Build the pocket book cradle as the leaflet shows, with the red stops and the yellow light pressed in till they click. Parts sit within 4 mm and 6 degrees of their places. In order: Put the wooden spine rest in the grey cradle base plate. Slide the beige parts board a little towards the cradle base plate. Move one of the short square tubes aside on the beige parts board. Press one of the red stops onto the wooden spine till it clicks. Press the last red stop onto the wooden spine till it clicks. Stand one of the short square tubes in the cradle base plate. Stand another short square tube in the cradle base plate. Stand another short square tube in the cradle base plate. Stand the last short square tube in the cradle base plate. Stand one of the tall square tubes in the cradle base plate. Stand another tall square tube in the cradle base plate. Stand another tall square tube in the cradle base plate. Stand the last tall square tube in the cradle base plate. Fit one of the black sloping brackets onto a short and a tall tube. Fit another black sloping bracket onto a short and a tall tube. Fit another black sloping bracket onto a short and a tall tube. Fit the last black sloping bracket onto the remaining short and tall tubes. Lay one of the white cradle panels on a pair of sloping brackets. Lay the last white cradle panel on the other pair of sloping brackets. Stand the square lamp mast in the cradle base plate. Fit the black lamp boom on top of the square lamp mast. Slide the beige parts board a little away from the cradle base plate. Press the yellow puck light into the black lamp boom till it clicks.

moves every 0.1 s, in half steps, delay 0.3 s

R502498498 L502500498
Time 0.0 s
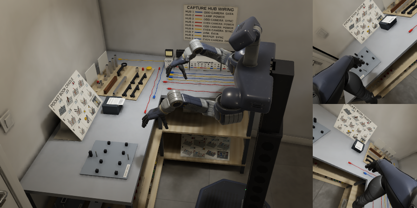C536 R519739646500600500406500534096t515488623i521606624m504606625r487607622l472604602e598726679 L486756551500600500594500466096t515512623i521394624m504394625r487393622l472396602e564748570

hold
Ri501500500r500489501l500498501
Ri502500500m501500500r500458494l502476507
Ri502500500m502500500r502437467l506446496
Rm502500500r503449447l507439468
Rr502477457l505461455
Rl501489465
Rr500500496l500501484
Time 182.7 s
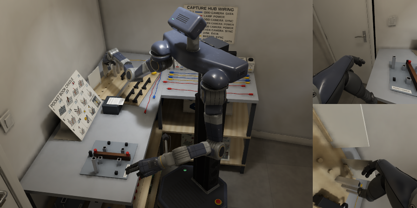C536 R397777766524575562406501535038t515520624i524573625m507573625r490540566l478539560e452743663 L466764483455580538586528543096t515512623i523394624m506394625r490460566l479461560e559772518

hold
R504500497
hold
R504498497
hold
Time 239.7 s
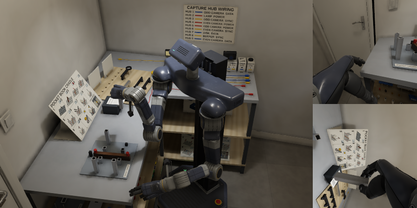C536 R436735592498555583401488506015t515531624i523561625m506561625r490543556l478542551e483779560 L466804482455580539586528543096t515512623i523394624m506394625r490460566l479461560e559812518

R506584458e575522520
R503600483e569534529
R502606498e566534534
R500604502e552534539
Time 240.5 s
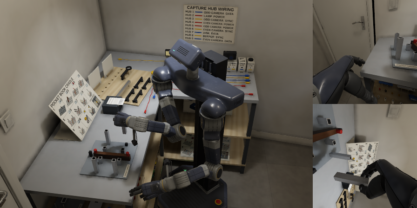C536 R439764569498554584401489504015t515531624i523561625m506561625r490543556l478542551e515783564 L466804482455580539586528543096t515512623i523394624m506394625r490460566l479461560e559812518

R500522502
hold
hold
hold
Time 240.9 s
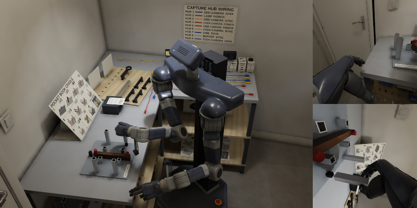C536 R439780570497554584401488504015t515531624i523561625m506561625r490543556l478542551e516791571 L466804482455580539586528543096t515512623i523394624m506394625r490460566l479461560e559812518

hold
R499500504
hold
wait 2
R498502502
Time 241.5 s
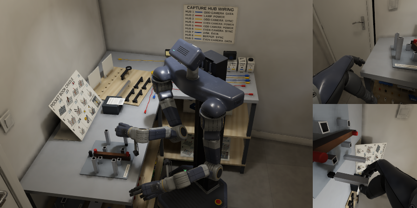C536 R439780570497555584401489504015t515531624i523561625m506561625r490543556l478542551e516791571 L466804482455580539586528543096t515512623i523394624m506394625r490460566l479461560e559812518

R498504502
R499506504
R499508504
R499510504
R500510502
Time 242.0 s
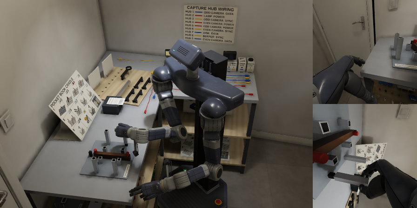C536 R439781570497555584401489504015t515531624i523561625m506561625r490543556l478542551e516791572 L466804482455580539586528543096t515512623i523394624m506394625r490460566l479461560e559812518

R500510502
R500508502
R500508502
R500510502
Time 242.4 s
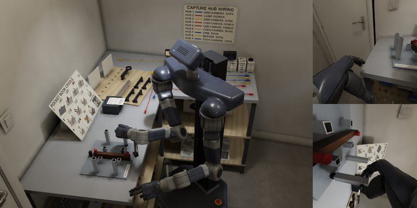C536 R438783570497555584401489504015t514531624i523561625m506561625r490543556l478542551e515793573 L466804482455580539586528543096t515512623i523394624m506394625r490460566l479461560e559812518

R500510502
R501508504
R501508504
R500510502
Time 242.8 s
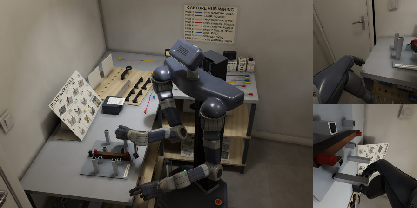C536 R438785570497555584401489504015t514531624i523561625m506561625r490543556l478542551e515793574 L466804482455580539586528543096t515512623i523394624m506394625r490460566l479461560e559812518

R500508502
hold
hold
R500500502
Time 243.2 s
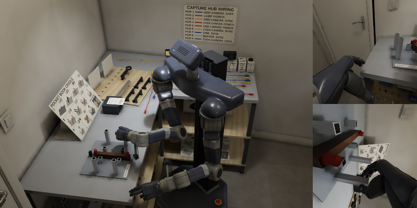C536 R438787570497555584401489504015t514531624i523561625m506561625r490543556l478542551e515794575 L466804482455580539586528543096t515512623i523394624m506394625r490460566l479461560e559812518

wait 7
Rt502512497i499494498m500495498
Rt501504499i500498499m500498499
Rt500499500i500501500m500501500
Rt500498500i500502500m500502500
Rt500497500i500503500m500503500
Rt500496500i500504500m500504500
Rt501495500i500506500m500506500r500499502l500498504
Rt501497500i500505500r500498506l500499503
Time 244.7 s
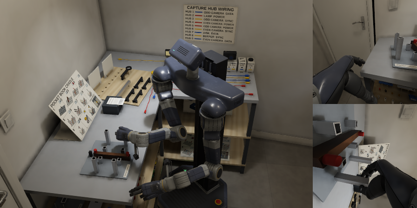C536 R438787570497555584401489504019t513529624i523562625m506563625r490543556l478542551e515794575 L466804482455580539586528543096t515512623i523394624m506394625r490460566l479461560e559812518

Rr500499504l501498506
Ri501502501r500499503l500500503
R500494502t501499501r500500502l500500503
R500478502l500500502
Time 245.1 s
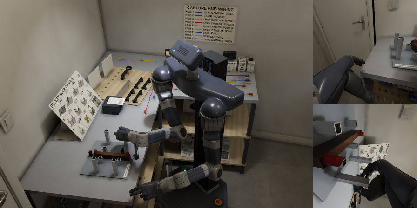C536 R438788570497555584401489504029t514524624i523568625m506569625r490542559l478540553e515794575 L466804482455580539586528543096t515512623i523394624m506394625r490460566l479461560e559812518

R499460504i500499500r500499504l501499503
R498446513498500500500t500505499i499496499m500498500l501499502
R499438525496500501500t500502500i500498500m500499501
R498444551492502502500
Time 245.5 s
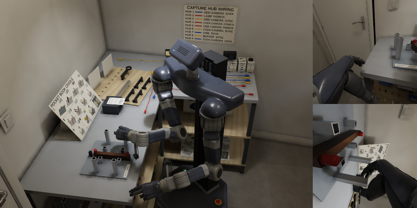C536 R438786570497555584401489504032t515523624i524570626m506570625r490541562l478540557e515794574 L466804482455580539586528543096t515512623i523394624m506394625r490460566l479461560e559812518

R496452574488504500500e502490491
R494456585488506500500e502488487
R496458582488504500500
R497464570490504502500
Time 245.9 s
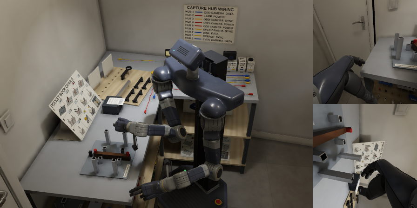C536 R438774575498558582401488505028t515525624i524568626m506569626r490540565l479539559e515790570 L466804482455580539586528543096t515512623i523394624m506394625r490460566l479461560e559812518

R498472553492504502500
R498486531
R500496512
hold
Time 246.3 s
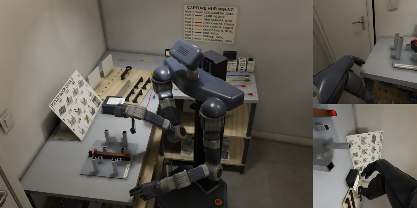C536 R437766590500565576401489509028t515525625i524568626m506569626r490540565l479539559e514787567 L466804483455580539586528543096t515512623i523394624m506394625r490460566l479461560e559812518

hold
R500498502 L500498502
R500490502e502488498 L500490502e500490500
R500476502e502472500 L500474502e500474500
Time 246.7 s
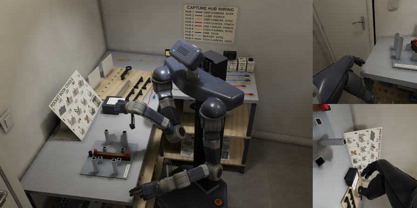C536 R437763595501566575401489511028t515525625i524568626m506569626r490540565l479539559e513787566 L466804482455580539586528543096t515512623i523394624m506394625r490460566l479461560e559812518

R500460502e500460498 L500458502e500460498
R500450502e497452494 L500448502e499456494
R500448502e497452494 L500448502e498456492
R501454504e498456498 L500454502e499458496
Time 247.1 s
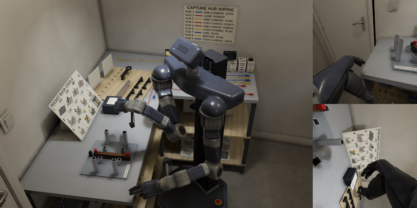C536 R437759595501566575401489511028t515525625i524568626m506569626r490540565l479539559e514784566 L466800482455580539586528543096t515512623i523394624m506394625r490460566l479461560e559809518

R501460504e500460500 L501458504e500458500
R501460504e500460500 L501458504e500458500
R500466502e501464504 L500464502e501460504
R500480502e502476508 L500480502e502470508
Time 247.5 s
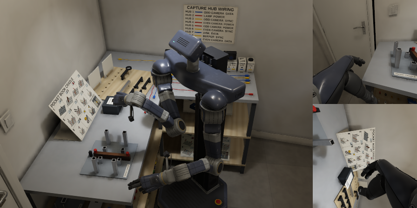C536 R437749595501566575401489511028t515525625i524568626m506569626r490540565l479539559e513773565 L466789482455580539586528543096t515512623i523394624m506394625r490460566l479461560e559800517

hold
R501500504
hold
hold
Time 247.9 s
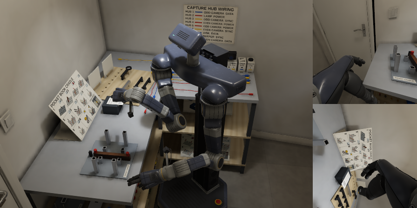C536 R437743595501566575401489511028t515525625i524568626m506569626r490540565l479539559e513766566 L466784482455580539586528543096t515512623i523394624m506394625r490460566l479461560e559792518

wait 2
R499500504
R493500505498500500500
R489502508e484504499
R486502511496502501500e475508499
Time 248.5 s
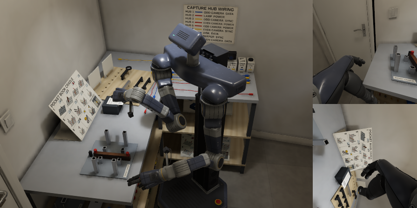C536 R437743595501566575401489511028t515525625i524568626m506569626r490540565l479539559e514766566 L466784482455580539586528543096t515512623i523394624m506394625r490460566l479461560e559792518

R480504512496502501500e471506499
R474504515496502501500e467506498
R471506518496502501500e464510501
R468506523496502503500e458512504
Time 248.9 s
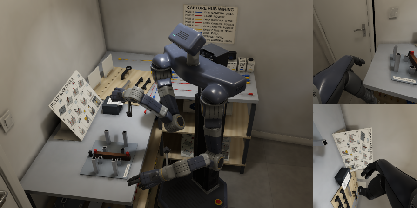C536 R435744596501567574401489512028t515525625i524568626m506569626r490540565l479539559e511767566 L466784482455580539586528543096t515512623i523394624m506394625r490460566l479461560e559792518

R464506525494504503500e454512505
R463508530494504503500e451512508
R460510534494502503500e448514514
R459508539494502503500e444516517
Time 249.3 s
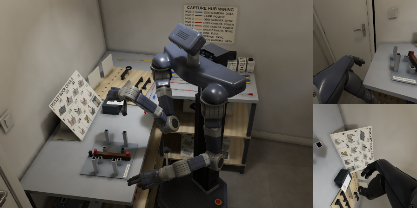C536 R429745600502569572402488514028t515525625i524568626m506569626r490540565l479539559e503769566 L466784482455580539586528543096t515512623i523394624m506394625r490460566l479461560e559792518

R457508543496504503500e441514522
R456510547496504503500e442516528
R455512553496502503500e441516534
R458514559496502503500e444518539
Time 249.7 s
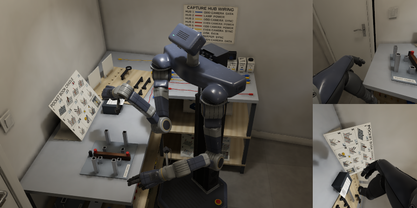C536 R420747606502572569402487517028t515525625i524568626m506569626r490540565l479539559e491772569 L466784482455580539586528543096t515512623i523394624m506394625r490460566l479461560e559792518

R459514563496502501500e445518543
R462514566496502501500e446516547
R465516572496502501500e451518554
R470518575496502501500e458518559 L502498502
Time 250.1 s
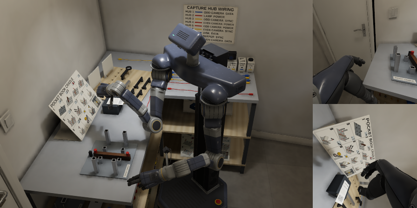C536 R410750617503574567403486520028t515525625i524568626m506569626r490540565l479539559e479775576 L466784482455580539586528543096t515512623i523394624m506394625r490460566l479461560e559792518

R476520578496502501500e465518562
R481522581496502501500e470518565
R487524582496502499500e476518566
R494526583495502497500e484516566
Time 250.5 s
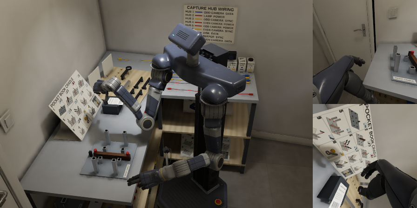C536 R402754632505576565403487522028t515525625i524568626m506569626r490540565l479539559e468779587 L466784482455580539586528543096t515512623i523394624m506394625r490460566l479461560e559791518

R500528582493502497500e491514567
R506530582493502497500e498516565
R512530581493502497500e506516562
R519532576491500498500e511514559
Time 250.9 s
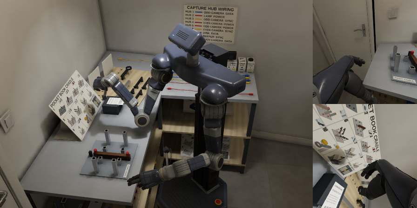C536 R399759650508578563404490524028t515525625i524568626m506569626r490540565l479539559e463783602 L466784483455580538586528543096t515512623i523394624m506394625r490460566l479461560e559792518

R524534573489500498500e517514556
R530534570489502498500e520512551
R533532563489502498500e523510546
R536532558489502498500e528510541
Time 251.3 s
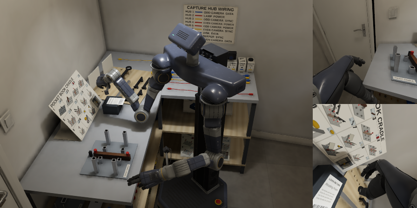C536 R401766667510581558404494526028t515525625i524568626m506569626r490540565l479539559e464786615 L466784483455580539586528543096t515512623i523394624m506394625r490460566l479461560e559792518

R539534554487502498500e529510535
R540532549488502500500e530510531
R541530543488502500500e532508526
R542528537488504500500e530506521
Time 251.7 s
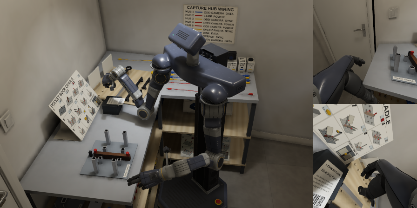C536 R408774681513585551404498528028t515525625i524568626m506569626r490540565l479539559e469788626 L466784483455580538586528543096t515512623i523394624m506394625r490460566l479461560e559792518

R541528531488504502500e529506515
R538524527488502502500e529506513
R537522523489502504500e527504511
R534520520489502504500e524504508
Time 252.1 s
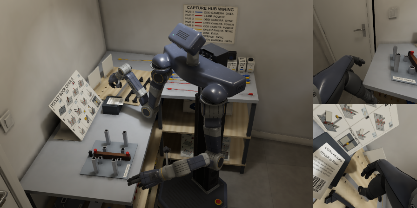C536 R417781690514590542405501530028t515525625i524568626m506569626r490540565l479539559e476790632 L466783483455580538586528543096t515512623i523394624m506394625r490460566l479461560e559791518

R532518516491502504500e521504504
R529514513491502504500e519502502
R526514509491502504500e516502501
R524510508493502503500e515502501
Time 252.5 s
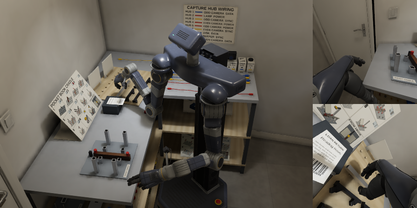C536 R425787694512593534405501531028t515525625i524568626m506569626r490540565l479539559e482791634 L466784483455580539586528543096t515512623i523394624m506394625r490460566l479461560e559792518

R520508506494502503500e512502500
R515506505496502503500e510502500
R513506504496502501500
R511502502496502501500
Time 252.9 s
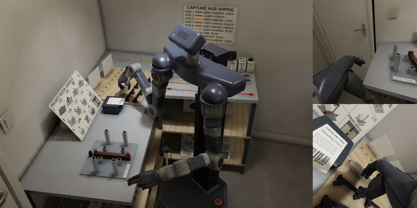C536 R430790696510596527405501532028t515525625i524568626m506569626r490540565l479539559e486792634 L466784483455580538586528543096t515512623i523394624m506394625r490460566l479461560e559792518

R504500501
hold
hold
hold
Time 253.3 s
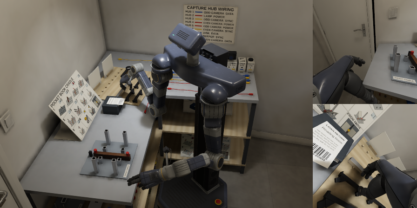C536 R432791697509597524406500534028t515525625i524568626m506569626r490540565l479539559e487792634 L466784483455580538586528543096t515512623i523394624m506394625r490460566l479461560e559792518

hold
hold
R504500499
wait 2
R502512500
R504524499500500502500
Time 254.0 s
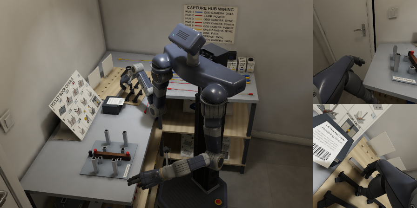C536 R433792697509597524406500534028t515525625i524568626m506569626r490540565l479539559e487792634 L466784483455580538586528543096t515512623i523394624m506394625r490460566l479461560e559792518

R504520499
hold
hold
hold
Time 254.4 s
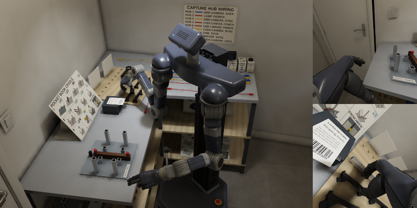C536 R433795696509597524406500534028t515525625i524568626m506569626r490540565l479539559e489793632 L466784483455580538586528543096t515512623i523394624m506394625r490460566l479461560e559792518

R500520502
R498538502500498498500
R500540500
R500532500
R502528500
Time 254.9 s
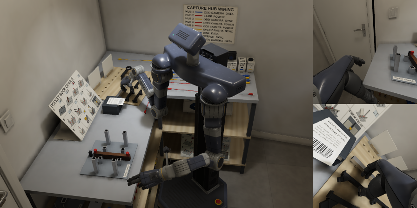C536 R433796697508597525406499534028t515525625i524568626m506569626r490540565l479539559e490793630 L466784483455580538586528543096t515512623i523394624m506394625r490460566l479461560e559792518

R502524502
R502514502
hold
hold
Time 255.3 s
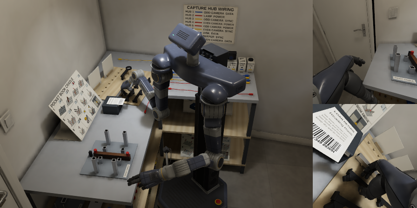C536 R432805697509597524406501533028t515525625i524568626m506569626r490540565l479539559e493794627 L466784483455580538586528543096t515512623i523394624m506394625r490460566l479461560e559792518

Rt500505500i500494500m500495500
Rm500494500
Rt500505500i500493500m500494500
Rt500505500i500493500m500494500
Rt500505500i500493500m500494500
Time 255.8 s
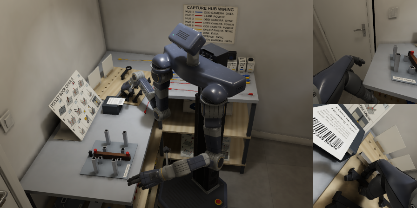C536 R432807697509597524406501533026t515526625i524567626m506568626r490540565l479539559e493794626 L466784483455580538586528543096t515512623i523394624m506394625r490460566l479461560e559792518

Rt500505500i500493500m500494500
Rt500505500i500492499m500493499
Rt500501499i499498499m500493499
Rt500506498i499496498m500498498
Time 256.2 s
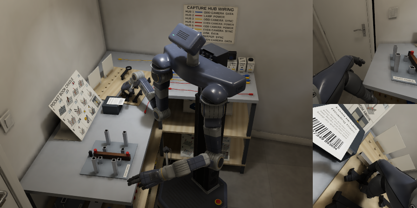C536 R432806697509597524406501533011t515533625i524558626m507559626r490540565l479539559e493794626 L466784483455580538586528543096t515512623i523394624m506394625r490460566l479461560e559792518

Rt501513496i498495498m499497498r500501498l500500498
Rt502519494i498492497m499495496r500500497
Rl501500497
R502496500t502516495i498491497m500493497r500500497
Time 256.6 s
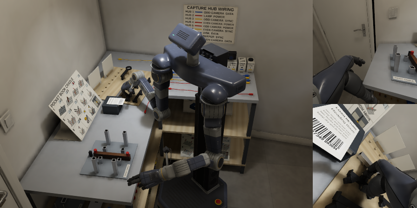C536 R432806697509597524406501533008t515532625i524555626m507555626r490540565l479539559e493794626 L466784483455580538586528543096t515512623i523394624m506394625r490460566l479461560e559792518

R502486500r500500497l501501497
R502476500
R502466502r500500497l500500498
R502462502l500500498
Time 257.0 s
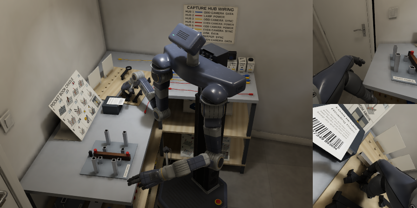C536 R432806697509597524406501533006t515534624i524555626m506556625r491540562l479539556e493794626 L466784483455580538586528543096t515512623i523394624m506394625r490460566l479461560e559792518

R502476500
R502492500i498492497r499501498l500501498
hold
hold
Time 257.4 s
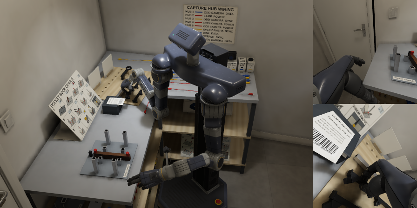C536 R433800697509597524406500533006t515534625i524554626m507556626r491540559l479540554e491793629 L466784483455580538586528543096t515512623i523394624m506394625r490460566l479461560e559792518

R500462500t503516495r500501499l500501499
R497428494500498502500
R483422473495488505500
R467432447489480506500r500502499
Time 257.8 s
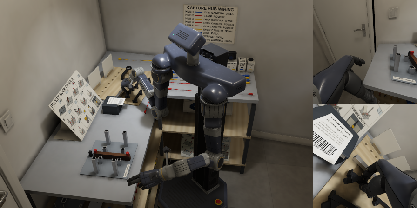C536 R433799697509597524406501533006t515534625i524554626m507556626r490541557l479541552e490793629 L466784483455580538586528543096t515512623i523394624m506394625r490460566l479461560e559792518

R456442431485474509500e470486534
R451452424484472511500
R450456422482472512500
R448458420482470512500
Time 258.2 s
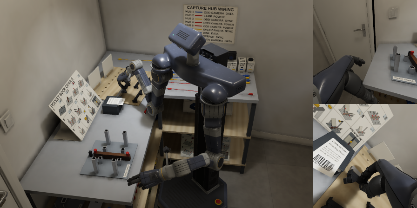C536 R427782689503598520403498523006t515534625i524554626m507556626r490542556l478542551e483791637 L466784483455580538586528543096t515512623i523394624m506394625r490460566l479461560e559792518

R452460420482470512500
R458462419480470512500
R464466417480470512500
R470470416480470512500
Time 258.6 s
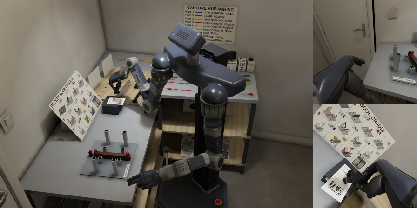C536 R415773671491599507400491502006t515534625i524554626m507556626r490543556l478542551e476788642 L466784483455580538586528543096t515512623i523394624m506394625r490460566l479461560e559792518

R478474417480470510500
R486478417480468510500
R494484416480470510500
R500490414479470508500 L501496504500502500500t500496501i500507501m500504500
